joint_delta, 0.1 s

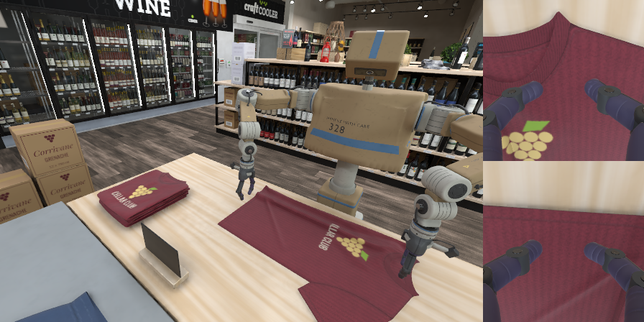R joints 93 37 -115 89 -67 3 -39, 413 -315 879, -1 1 -100, -100 0 1, 39, tips 0 -28 146, 0 27 147. L joints 94 35 -115 89 -66 4 -36, 414 297 879, -1 -1 -100, 100 -1 -1, 38, tips 0 28 146, 0 -27 147. Torso joints 550. Base. Camera 1120 186 1469, -72 -54 -44, -61 79 3

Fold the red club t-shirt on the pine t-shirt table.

R496462488417512529463501t500500500i500501500 L493464493415508528459499t500501500i500499500 B500500500
